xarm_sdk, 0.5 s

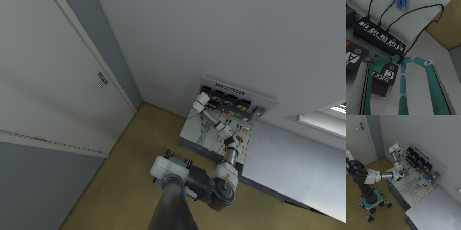R 696 44 973, 50 12 -86, -13 99 6, 4, tips 0 -17 197, 2 2 199, -4 2 200. Base. Camera 37 20 1943, 38 18 -91, 41 -91 0
arm.set_servo_cartesian([696.0, 44.2, 973.0, 176.0, 30.7, -174.7])
arm.set_gripper_position(18)
arm.move_thumb(0.0, -17.4, 196.9)
arm.move_index(2.4, 1.9, 198.8)
arm.move_middle(-3.8, 1.9, 200.1)
base.move(0.0, 0.0, 0.0)

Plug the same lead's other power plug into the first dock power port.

arm.set_servo_cartesian([695.7, 44.2, 974.8, 176.1, 30.6, -175.5])
arm.set_gripper_position(274)
arm.move_thumb(0.0, 13.2, 184.8)
arm.move_index(-38.1, -22.0, 170.9)
arm.move_middle(40.2, -22.8, 170.0)
base.move(0.0, -0.1, 0.0)
